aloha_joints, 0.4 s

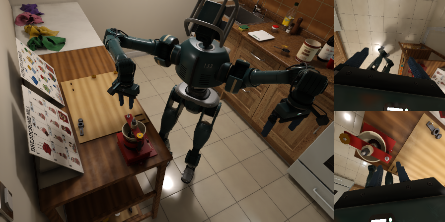R joints 115 38 -100 89 -70 95 43, 490 -184 267, 1 1 -100, 13 -99 -1, 37. L joints 150 49 -130 65 -62 114 -125, 438 432 433, 0 0 -100, 72 -69 0, 110. Torso joints 407. Base. Camera 1095 266 989, -66 -27 -71, -47 88 10
[2.622, 0.858, -2.274, 1.137, -1.075, 1.985, -2.188, 1.00, 2.013, 0.657, -1.753, 1.552, -1.226, 1.661, 0.749, 0.34, 0.407, 0.000, 0.000, 0.000]

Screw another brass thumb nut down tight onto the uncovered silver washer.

[2.622, 0.858, -2.274, 1.138, -1.076, 1.985, -2.187, 1.00, 1.982, 1.036, -1.746, 1.858, -1.315, 1.685, 0.324, 0.34, 0.407, 0.000, 0.000, 0.000]
